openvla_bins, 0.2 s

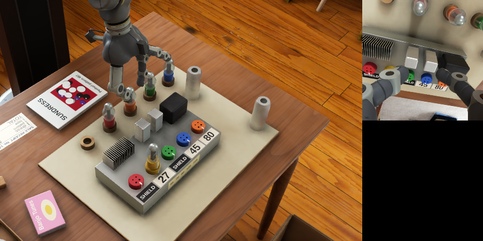R -121 -86 1282, 12 71 69, 48 -65 59, 40, tips 0 -33 176, 30 124 157, 0 31 178, -30 124 157. Camera 1131, 7 -65 -75

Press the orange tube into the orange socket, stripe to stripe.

119 115 141 133 103 84 67 128 128 128 128 128 128 128 128 128 128 128 128
